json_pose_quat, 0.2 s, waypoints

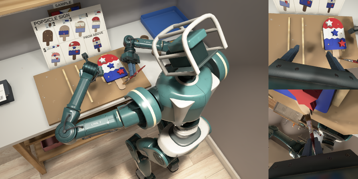R 342 43 101, -84 44 -32, -14 -74 -65, 11. L 428 255 148, 46 -20 -87, -41 -91 -1, 93. Base. Camera -318 565 1158, 44 -36 -82, -59 -81 4
{"right": {"position": [0.342, 0.043, 0.101], "rotation": [0.341, -0.804, -0.113, 0.475], "gripper": 0.011}, "left": {"position": [0.428, 0.255, 0.148], "rotation": [0.051, 0.945, -0.201, 0.254], "gripper": 0.093}, "base": [0.000, 0.000, 0.000]}

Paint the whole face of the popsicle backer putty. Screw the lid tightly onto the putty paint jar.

{"right": {"position": [0.343, 0.050, 0.100], "rotation": [0.335, -0.805, -0.111, 0.476], "gripper": 0.000}}
